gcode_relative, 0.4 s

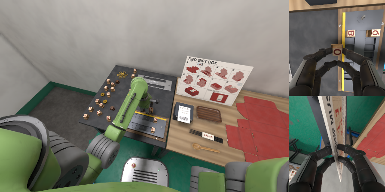R -18 -672 1117, -10 -36 -93, 98 14 -16, 0, tips 18 -7 145, 18 7 146, -18 7 146, -18 -6 146. L 455 34 910, 8 -19 -98, -98 17 -11, 18, tips 18 18 146, 18 -17 146, -18 -5 143, -18 6 143. Base. Head 8 55. Camera 103 7 1557, 57 8 -82, 14 -99 0

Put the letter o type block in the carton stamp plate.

T1 G91 G1 X-0.9 Y0.3 Z0.1 A0.0 B0.0 C0.0 S0.5
T2 G91 G1 X-42.5 Y-4.9 Z-17.3 A-7.3 B-2.2 C2.3 S3.5
